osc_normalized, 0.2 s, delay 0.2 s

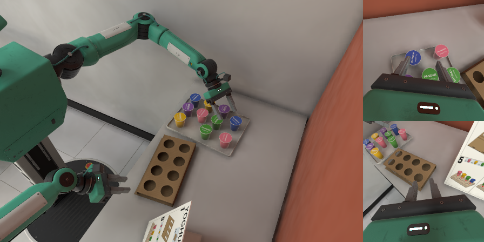R 516 41 156, 44 62 -65, 82 -57 1, 32. L 631 557 104, 69 -24 -68, -34 -94 -2, 70. Base. Camera 912 -196 982, -37 53 -77, 83 56 -1

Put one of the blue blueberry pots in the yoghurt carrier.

[0.000, -0.002, 0.000, 0.000, 0.000, 0.000, 0.42, 0.012, 0.025, 0.001, -0.013, -0.006, 0.018, -0.27, 0.000, 0.000, 0.000]
